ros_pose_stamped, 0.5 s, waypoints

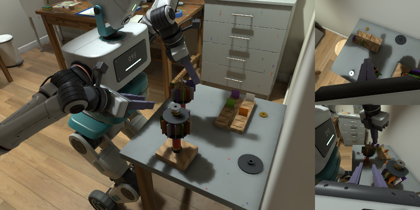R 306 -158 184, 21 81 -54, 97 -25 0, 36. L 394 43 177, 35 24 -91, 56 -83 0, 0. Base. Camera 686 -653 652, -44 65 -61, 86 51 -7
right_pose: {position: {x: 0.3057, y: -0.1580, z: 0.1843}, orientation: {x: -0.693, y: -0.540, z: -0.378, w: 0.292}}
right_gripper: {position: 0.0356}
left_pose: {position: {x: 0.3936, y: 0.0427, z: 0.1765}, orientation: {x: -0.934, y: -0.285, z: -0.207, w: 0.064}}
left_gripper: {position: 0.0000}
base: {forward: 0.0000, left: 0.0000, turn_left: 0.000}

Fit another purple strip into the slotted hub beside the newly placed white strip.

right_pose: {position: {x: 0.3059, y: -0.1580, z: 0.1844}, orientation: {x: -0.693, y: -0.540, z: -0.378, w: 0.292}}
left_pose: {position: {x: 0.3905, y: 0.0409, z: 0.1575}, orientation: {x: -0.932, y: -0.289, z: -0.207, w: 0.065}}
